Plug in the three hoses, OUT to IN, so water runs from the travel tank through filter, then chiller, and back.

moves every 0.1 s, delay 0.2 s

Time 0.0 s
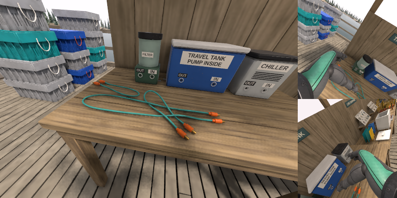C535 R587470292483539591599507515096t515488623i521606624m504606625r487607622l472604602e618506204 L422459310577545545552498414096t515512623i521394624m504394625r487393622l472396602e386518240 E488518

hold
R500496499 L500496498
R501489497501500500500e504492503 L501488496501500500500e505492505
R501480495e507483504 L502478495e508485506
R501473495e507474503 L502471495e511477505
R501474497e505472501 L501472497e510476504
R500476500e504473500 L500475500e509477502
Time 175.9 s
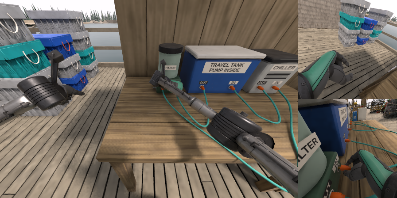C539 R543589386515575565598499479003t512535624i516562625m506545562r490543556l478541551e558561292 L420563339513567573598500483015t515475624i516431625m506457574r490459566l479461559e378557246 E500530

R499500505
hold
hold
hold
R500500502t508524491i504476491
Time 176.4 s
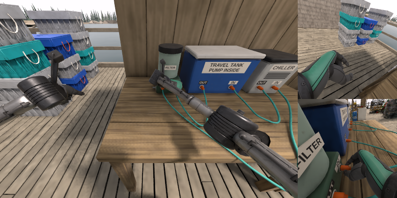C539 R543589388515575565598499479003t512536624i515562625m506545562r490543556l478541551e556560292 L420563339513567573598500483015t515475624i516431625m506457574r490459566l479461559e378557246 E500530

R500500500t502504499i501496499
R500500499t500499500i500501500
R500500498t500499500i500501500
R501500495503496500500t501498500i500500499
R501501492506492500500t501497500i500501499
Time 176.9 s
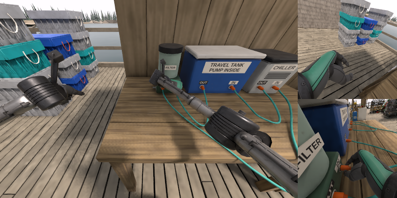C539 R543589388515575565598499479005t511535624i515565626m506545562r490543556l478541551e557560292 L420563339513567573598500483015t515475624i516431625m506457574r490459566l479461559e378557246 E500530

R503503489509490499500t500496500i500501499
R503503488510489499500t500497500i500502500
R503503490509489500500t500498500i500501500m500500501r500500501l500500501e533511487
R502502492507492500500t502498500i500498500m500499505r500498503l500499503
R501501496504495500500t503498500m500498507r500497504l501497504
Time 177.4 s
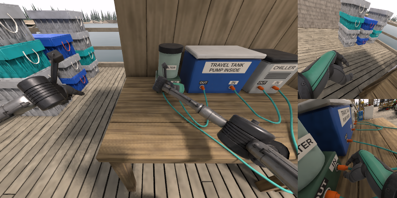C539 R544589384507567574600499491011t511531624i515567625m506545562r490543556l478541551e569567288 L420563339513567573598500482015t515475624i516431625m506457574r490459566l479461559e378557246 E500530

R500501498m500499508r500498506l501498505
Rm500500504l500499503
R500500500i500499500m500501504l500500502
Rm500500502r500500502l500500502
R500499500t501504500i501495500m500500503r500500503l501500503
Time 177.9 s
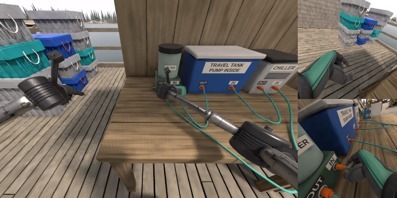C539 R544590382500562579600500500011t514528624i515566625m507544571r490540562l479539556e576569285 L420563339513567573598500483015t515475624i516431625m506457574r490459566l479461559e378557246 E500530

R500498500
R500498501i500495500l500500502
Rt500503500i500495500
Ri500499500
Rt500503501
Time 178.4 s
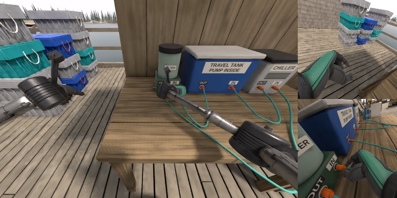C539 R544589383501562579600500500006t515532624i516561626m507544574r490540566l479539559e576569285 L420563339513567573598500483015t515475624i516431625m506457574r490459566l479461559e378557246 E500530

Rt500503501i500501500
Rt500504500
R499499501t500506500
R498499503t500506500
R497499504t500502500i500497500
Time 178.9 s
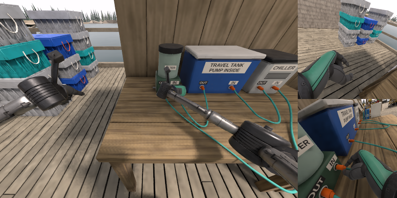C539 R544589383501562579600500500001t515537625i516561626m507544574r490540566l478539560e576569285 L420563339513567573598500483015t515475624i516431625m506457574r490459566l479461559e378557246 E500530

R497499506t502513495i503483495m500500499r500500499l501500499
R497500508t503526488i505470488m500500497r500500497l501500497
R496499509t505533483i508462481
R495499511t504528487i506467485m500500497r500500497l501500497
R494499513t505528486i507466484m500500497r500500497l501500497
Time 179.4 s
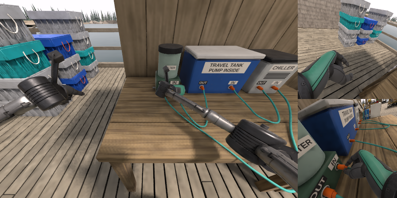C539 R543589385501562578600499499000t514541624i515562626m507544572r490540564l479539558e574568286 L420563339513567573598500483015t515475624i516431625m506457574r490459566l479461559e378557246 E500530

R494500513i507465484m500500497
Rt505523489i506470487m500500497r500500497l500500498
Rt504517493i504475491m500500497r500501498l500501499
Rt503512496i503480494
Rt503506498i503486496m499500500l500501500
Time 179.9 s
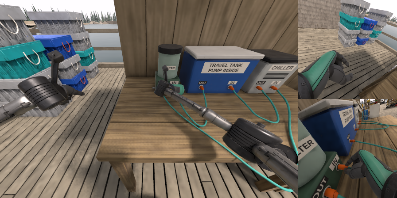C539 R542589386502562578600499497000t513542624i515563627m507544568r490540561l479539555e571568288 L420563339513567573598500483015t515475624i516431625m506457574r490459566l479461559e378557247 E500530

Rt503505498m500500502r499500501l500500501
Ri502486496m500499503r499500502l500500502
R494501512r500500502
R493501512m500500502r500500502
R492501512l500500501
